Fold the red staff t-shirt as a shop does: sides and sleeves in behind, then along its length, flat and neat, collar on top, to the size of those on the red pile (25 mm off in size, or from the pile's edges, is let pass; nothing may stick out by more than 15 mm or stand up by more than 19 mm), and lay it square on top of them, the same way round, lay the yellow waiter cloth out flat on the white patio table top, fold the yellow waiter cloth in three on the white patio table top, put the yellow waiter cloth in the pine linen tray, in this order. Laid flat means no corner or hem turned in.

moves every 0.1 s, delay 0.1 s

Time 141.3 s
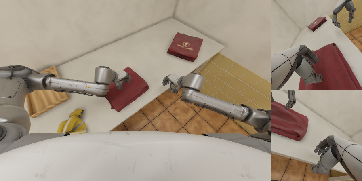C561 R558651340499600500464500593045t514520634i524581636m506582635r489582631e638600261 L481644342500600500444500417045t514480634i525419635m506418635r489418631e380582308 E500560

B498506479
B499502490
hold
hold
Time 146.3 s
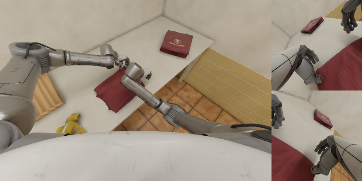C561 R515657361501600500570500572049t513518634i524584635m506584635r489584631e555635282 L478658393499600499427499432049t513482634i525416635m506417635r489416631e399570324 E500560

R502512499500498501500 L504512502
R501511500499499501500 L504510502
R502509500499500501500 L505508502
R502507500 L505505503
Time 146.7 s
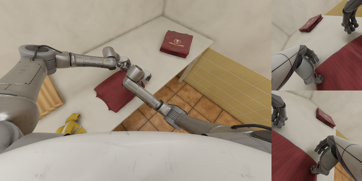C561 R516662361499600499568501573049t513518634i524584635m506584635r489584631e556635280 L480664395498600499427498432050t513483634i525416635m506416635r489416631e403574325 E500560

R502505500 L506502503
R502503500 L506500504
R501502500 L506499503
R501502500 L506499503t500498500
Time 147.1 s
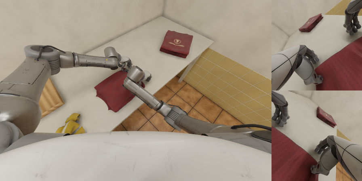C561 R516664362499600499569501573049t513518634i524584635m506584635r489584631e556636280 L482664397499600499427498432051t513484634i525416635m506416635r489416631e406574326 E500560

L505499503
R501500499 Lt500497500
hold
L501500499
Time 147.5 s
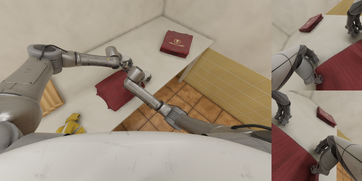C561 R516664362499600499568501573050t513518634i524584635m506584635r489584631e556636280 L483664398498600499427498432050t513483634i525416635m506416635r489416631e407574327 E500560

hold
Lt500497500
R501501499 L500501499
R501502499 L500502498
R501502499 L501503498
R500503499 L501503499
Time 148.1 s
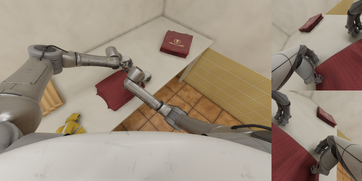C561 R516665362499600499568501573050t513518634i524584635m506584635r489584631e556636280 L483665398498600499427498432049t513482634i525416635m506417635r489416631e408575327 E500560

hold
hold
L501502499
R501502499500500500500
Lt500499499
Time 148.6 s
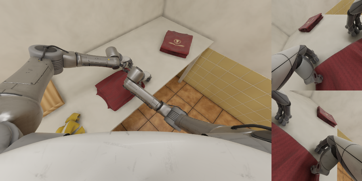C561 R516665362499600498568502573049t513518634i524584635m506584635r489584631e556636280 L483665398498600499427498432049t513482634i525416635m506416635r489416631e408575327 E500560

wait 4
Rt500502500i500497500m500497500r500497500 Lt500497501i500503500m500503500r500503500
Rt501505500i500495500m500495500r500495500 Lt501496501i500505500m500505500r500505500
Rm500495500r500495500 Li500505500r500505500
Ri500495500m500495500r500495500 Lt501495500i500505500m500505500r500505500
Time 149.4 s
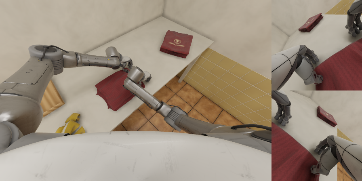C561 R516665362499600498568502573045t513519634i524580636m506580635r489581631e556636280 L483665398498600499427498432045t513482634i525420635m506420635r489420631e408575327 E500560

R501502500t501504500i500495500m500495500r500495500 Lt501495500i500505500m500505500r500505500
Rt501504500i500495500m500495500r500495500 L501502499t501495500i500505500m500505500r500505500
Rt501505500i500495500m500495500r500495500 Lt501494500i500505500m500505500r500505500
Ri500495500m500495500r500495500 Lt501494500i500505500m500505500r500505500
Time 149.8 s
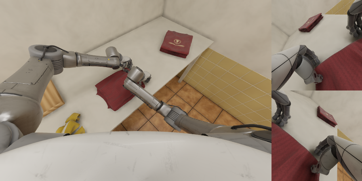C561 R516665362499600498568502573038t514520634i524574636m506574635r489574631e556636280 L483665398498600499427498432038t513481634i525426635m506426635r489426631e408575327 E500560

Rt501506500i500495500m500495500r500495500 Lt501493500i500505500m500505500r500505500
Rt501506500i500495500m500495500r500495500 Lt500498500i500505500m500505500r500505500
Rt501506500i500495500m500495500r500495500 Li500505500m500505500r500505500
Rt501507500i500495500m500495500r500495500 Li500505500m500505500r500505500
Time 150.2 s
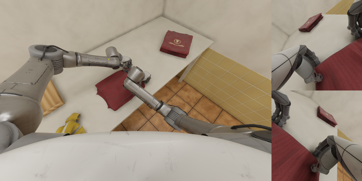C561 R516665362499600498568502573029t514522634i524568636m506568635r489568631e556636280 L483665398498600499427498432031t514480635i525432635m506432635r489432631e408575328 E500560

Rt501508500i500494500m500495500r500495500 Li500505500m500505500r500505500
Rt501508500i500494500m500495500r500495500 Li500505500m500505500r500505500
Rt501503500i500494500m500495500r500495500 Li500505500m500505500r500505500
Ri500494500m500495500r500495500 Li500506500m500505500r500505500
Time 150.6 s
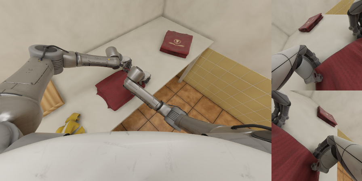C561 R516665362499600498568502573020t514525635i525562636m506561635r489562631e556636280 L483665398498600499427498432026t513480635i525438636m506438636r489438631e408575327 E500560

Ri500493500m500495500r500495500 Li500506500m500506500r500505500
Ri500493499m500495500r500495500 Li500506500m500506500r500505500
Ri500493498m500494499r500494500 Li500507499m500506500r500505500
Rt501508499i500497499m500499499r500495500 Lt501491499i499504499m500501499r500505500
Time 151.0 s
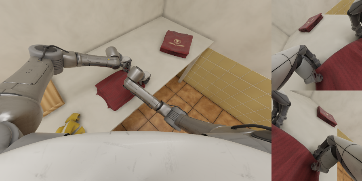C561 R516665362499600498568502573014t514524635i525555636m506556636r489556632e556636280 L483665398498600499427498432020t513481635i525444636m506445636r489444632e408575327 E500560

Rt502517497i499494498m500498498 Lt502482497i498507497m500503498
Rt503525494i497491497m500496498 Lt503473494i497509496m500505497
Rt503528492i497488495m499494497 Lt503471493i498510496m500507497
Rt502524493i497489495m499494498 Lt502475494i498508497m500506498
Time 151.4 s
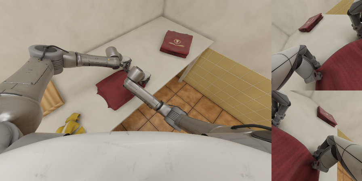C561 R516665362499600498568502573004t516532634i524551635m507553634r489552632e556636280 L483665398498600499427498432005t515472634i523452633m506448634r489449632e408575327 E500560

R502503499t502523493 Lt502476494
Rt502523493i496489495m500493498 Lt502476494m499507498
Rt502523492m500492497 Lt502476493i498510496m499507497
Rt502524493 Lt502476493
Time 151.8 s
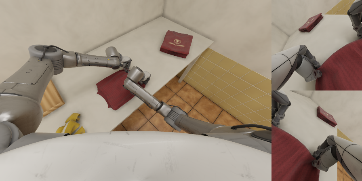C561 R516665362499600499568502573002t516534634i527550634m506553636r489552632e556636280 L483665398498600499427498432003t515470634i523451634m506449635r489449632e408575327 E500560

Rt502524492 Lt503476493
Rt503524492m499492496 Lt503476492
R501503500t503524492 Lt503476492
Rt503524492 L501502499t503476492
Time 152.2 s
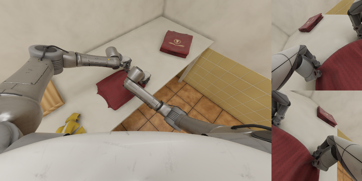C561 R516665362499600498568502573002t516534634i527550634m506553636r489552632e556636280 L483665398498600499427498432003t515469634i525450634m506449635r489449632e408575327 E500560

Rt503524492 Lt502476492
Rt503524492 Lt502476493
R502502499t503524492 Lt502476493
Rt503524492 Lt502476492
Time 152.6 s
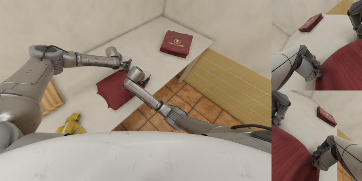C561 R516665362499600498568502573001t516534634i527550634m506553636r489552632e556636280 L483665398498600499427498432003t515469634i525450634m506449636r489449632e408575327 E500560

Rt503524492 Lt503476492
R501503500t503524492 Lt503476492
Rt503524492 L501501499t503476492
Rt503524492 Lt502476492
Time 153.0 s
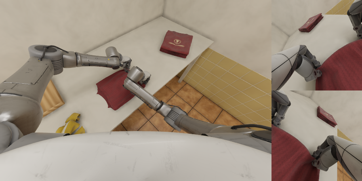C561 R516665362499600498568502573001t516534634i527550634m506553636r489552632e556636280 L483665398498600499427498432003t515469634i525450634m506449636r489449632e408575327 E500560

Rt503524492 Lt502476492
Rt503524492 Lt502476492
Rt503524492 Lt502476492
Rt503524492 Lt502476492
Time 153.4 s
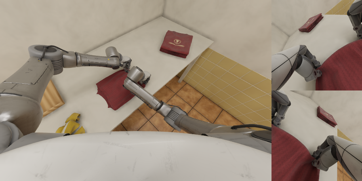C561 R516665362499600498568502573001t516534634i527550634m506553636r489552632e556636280 L483665398498600499427498432003t515469634i525450634m506449636r489449632e408575327 E500560

Rt503524492 Lt502476492
Rt503524492 Lt502476492
Rt503524492 Lt502476492
R501502499t503524492 L501501499t502476492
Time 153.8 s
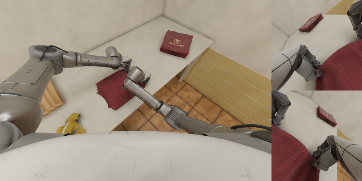C561 R516665362499600498568502573001t516534634i527550634m506553636r489552632e556636280 L483665398498600499427498432003t515469634i525450634m506449636r489449632e408575327 E500560

R501500499t503524492 L501499499t502476492
R501497498501500499500t503524492m500491496 L501496499501500499500t502476492
R501494498502499498500t503524492 L500493498501500498500t502476492
R500490497502499498500t503524492 L499489497502500498500t502476493
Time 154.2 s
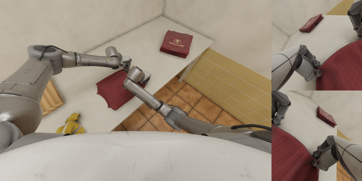C561 R516664361500600499568500573001t516534634i527550634m506553636r489552632e556636280 L483663398500600500427499432003t515468634i525450634m506449636r489449632e406575326 E500560

R499486497503500498500t503524492 L500486497502500498500t502476493
R499483497503500498500t503524492 L500483497502500497500t502477493
R499481497503500498500t503524492 L499481498503500497500t502476492
R499480497503500498500t503524492 L499480497503500497500t502477492
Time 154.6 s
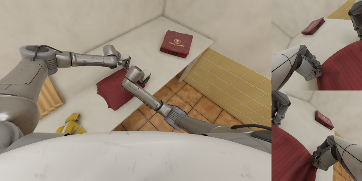C561 R515657361503600504568495573001t516535634i527550634m506553637r489552632e556635280 L483657397503600503427505432002t516468634i525450635m506448636r489449632e401573324 E500560

R499479497503500497500t503524492 L498479497502499497500t502477492
R498478497503500497500t503524492e498495510 L499479497502499497500t502477492
R498478497503500497500t503524492 L499478497503499497500t502477492
R499478497503500497500t503524492e493496506 L499478496503500497500t502477493
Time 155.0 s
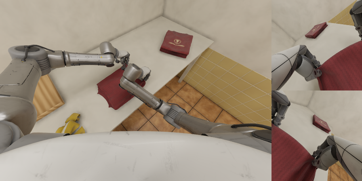C561 R515648360507599508567489573001t516535635i527550634m507554637r489552632e555634283 L482647397508599507428511431002t516467634i525449635m506448636r489449632e395572322 E500560

R499478498502500497500t503524492e485499499 L498478496503500497500t502477493
R499478497502500497500t503524492e480500495 L498478497503499497500t502477493
R499479497503500497500t503524492e481500495 L498479497502499497500t502477492
R499480497503500498500t503524492e483500496 L499480497502499498500t502477492
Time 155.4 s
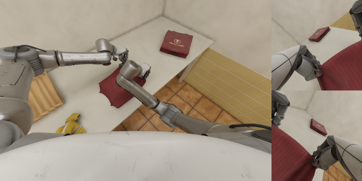C561 R514638359511599512567484573000t516535635i527550634m507554637r489552632e548634282 L481638396512599512430517431002t516467634i525449635m506448636r489449632e390570319 E500560

R500482498503500498500t503524491e485499498 L500481497502499498500t502477492
R500486498502500498500t503524491e489498499 L500485497502499498500t502477493
R500489498t503524491e492498500 L500488498t502477493
R501492498501500499500t503524492e494499500 L500492498501500499500t502477493
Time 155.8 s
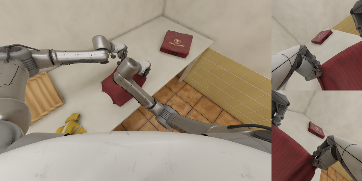C561 R514632359513598515566480572000t516535635i527550635m507554637r489552632e543634281 L480632395514598515431520431002t516467634i525449635m506448636r489449632e388568318 E500560

R501495499t503524492 L501495498t502477492
Rt503524492 Lt502477492
Rt503524491 Lt502477492
Rt503524491 L501499499t502477493
Rt503524491 Lt502477493
Rt503524491 Lt502477493
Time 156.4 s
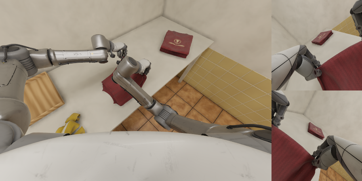C561 R514631359514598515566479572000t516535635i527550635m507554637r489552632e542633281 L480631395515598515431521431002t516466635i525449635m506447636r489449632e387568317 E500560

Rt503524492 Lt502477492
Rt503524492 Lt502477492
R501498499501500500500t503524492 L501498499t502477492
R501496499t503524491 L501496499t502477492
R502493499501500499500t503524491 L502493499501500499500t502477492
R502490500502500498500t503524491e494497502 L502490499t502477492
R503486501502501498500t503524491e492497502 L502486500502500498500t502477492
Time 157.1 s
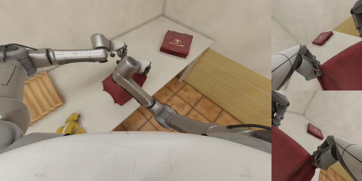C561 R514628359516597517566477572000t516536635i527550635m507554637r489552632e541633281 L481628395516597516431522431002t516466634i525449635m506447636r489449632e386567317 E500560

R503483501503501498500t503524491e493496504 L502482501503500497500t502477492
R504480502503500497500t503524491e494495506 L502481501503500497500t502477492
R504479503503500497500t503524492e494494508 L503479501503499497500t502477492
R505478504504500497500t503524492e495494509 L504478502503499497500t502477492
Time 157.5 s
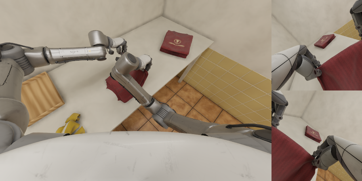C561 R516620361520596521565472570000t516536635i527550635m507554637r489552632e538631283 L481620396520596520433529432002t516466634i525448635m506447636r489449632e385566316 E500560

R505478505504500497500t503524491e496494510 L504478503503499497500t502477492
R505478505503500497500t503524491e497493511 L504478503503499497500t502477492
R506479505503500497500t503524491e498492511 L503479503503499498500t502477492
R506479506503500497500t503524491e499492512 L503479504503499498500t502477492
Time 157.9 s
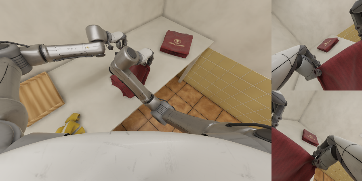C561 R518611364524594525564465569000t516536635i527551635m507554637r489552632e537629287 L483611398524594524435534432002t516466634i525448635m506447636r489449632e384564316 E500560

R506479507503500498500t503524491e499492513 L504478505503499498500t502477492
R506479507503500498500t503524491e500492513 L505479505503499498500t502477492
R507479508503500498500t503524491 L505479505503499498500t502477492
R508480509503500498500t503524492 L505480505502499498500t502478492
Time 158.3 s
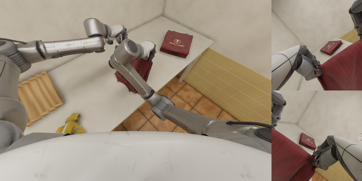C561 R520602367527592529563461567000t516536635i527551635m507554637r489552632e537625293 L484602401526592529437539432002t516466634i525448635m506447636r489449632e384562317 E500560

R507481509503499498500t503524492 L504481506502498498500t502478492
R507482510502498498500t503524491e507490516 L504481507502498498500t502478492
R507482512502498498500t503524491e510489518 L505481508502498498500t502477492
R507482512502498499500t503524491e511488518 L505482509502497499500t502478492
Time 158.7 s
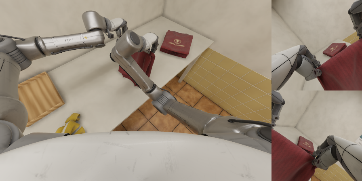C561 R523594373529590532560457567000t516536635i527551635m507554637r489552632e540621299 L486594405528590532440543432002t516466634i525448635m506447636r489449632e386560318 E500560

R508483513502497499500t503524491e513488518 L504483510502497499500t502478492
R508483513502496499500t503524491e515488517 L504484510502497498500t502478492
R507484514502496499500t503524491e512488515 L505484510502497499500t502478492
R507484514502497499500t503523491e509489513 L504484510502497499500t502478493
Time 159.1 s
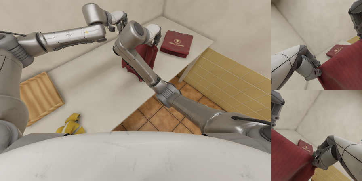C561 R526587379529589536556454569000t516536635i527551635m507554637r489552632e545616306 L487588410528589535444545430002t516466634i525448635m506447636r489449632e389559320 E500560

R507485514502497499500t503523491 L503484510502496499500t502478493
R507485515502496499500t503524491 L504485511502496499500t502478493
R507485515502496499500t503524492 L505485511502497499500t502477493
R508485515501496500500t503524492 L505486511501497500500t502477492
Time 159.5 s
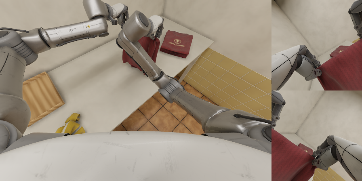C561 R528581387529588539552452571000t516536634i527551635m507554637r489552632e548611311 L488581416528588539449548429002t516466634i525448635m506447636r489449632e392558323 E500560

R508486515501496500500t503524492 L504486512501497500500t502477492e511489508
R508486516502497500500t503524492e511487512 L504486512501497500500t502478492e512491508
R507486516501497500500t503524491e513486512 L504485512501496500500t502478492e513494508
R507486516501497500500t503524491e509487511 L505486512501497500500t502478492
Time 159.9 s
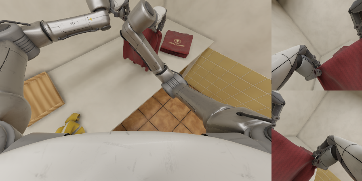C561 R531575394527587541548451573000t516536635i527551635m507554637r489552632e551606316 L490576422526588541452548427002t516466634i525448635m506447636r489449632e397554326 E500560

R507487516501497500500t503523491 L505487512501497499500t502478492
R507487517501497500500t503523491 L504488512501497499500t502478492
R507488517501496500500t503523491 L504487513501497500500t502478493
R507488517501496500500t503524492 L504488513501497500500t502478493
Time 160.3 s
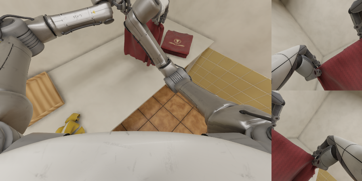C561 R534570402525587542544451575000t516536634i527551635m507554637r489552632e554601319 L491571428525587542456549425002t516466634i525448635m506447636r489449632e402551328 E500560

R507488517501497500500t503524492 L504488513501496500500t502478493
R506489517501497500500t503524492 L504489513t502478492
R506489517501497500500t503523492 L504490512500497500500t502477492
R505491515501497500500t503523491 L503490511501497500500t502478492
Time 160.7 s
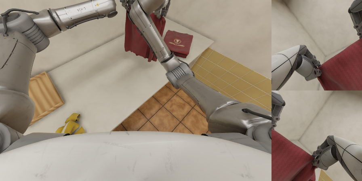C561 R536566411524587544541450577000t516536635i527551635m507554637r489552632e555596322 L492566434523587543459549423002t516466634i525448635m506447636r489449632e408549331 E500560

R505491514t503523491 L503491510501497500500t502478492
R504492512501498500500t503523491e508489506 L502492509t502478492
R504493511501498500500t503524492e511489506 L502493508500498500500t502478493
R504494509501498500500t503524492e511490505 L503495507500498500500t502478493
